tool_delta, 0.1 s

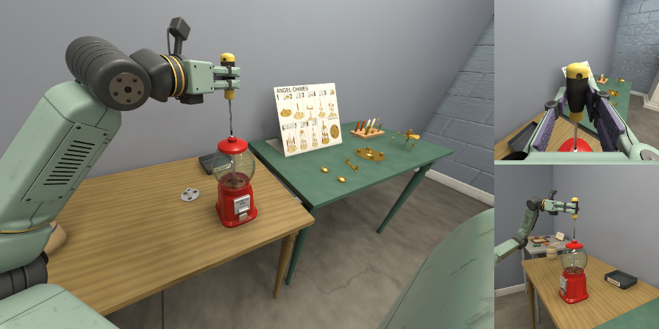R -48 44 454, 53 9 84, 85 -2 -53, 31. Base. Camera 522, 0 55 84, 100 0 0

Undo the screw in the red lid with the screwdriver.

R500499500480500502488
